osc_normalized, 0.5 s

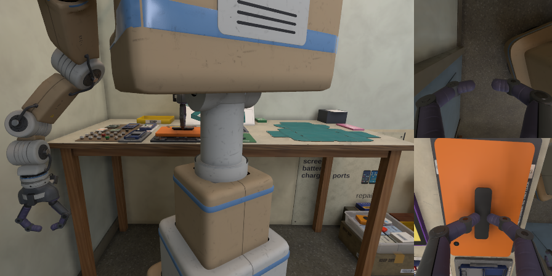R 444 -98 854, 0 0 -100, -87 50 0, 10, tips 0 -13 144, 0 14 145. L 289 400 620, 0 0 -100, -34 -94 0, 23, tips 0 20 130, 0 -19 130. Base. Camera -385 268 1029, 84 -49 -25, -50 -86 1

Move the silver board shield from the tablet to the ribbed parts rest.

[-0.028, -0.015, 0.037, 0.000, 0.000, 0.000, 1.00, 0.000, 0.000, 0.000, 0.000, 0.000, 0.000, 0.002, 0.001, -0.002, 0.000, 0.000, 0.000, 0.64, 0.000, 0.000, 0.000, 0.000, 0.000, 0.000, 0.000, 0.000, 0.000]
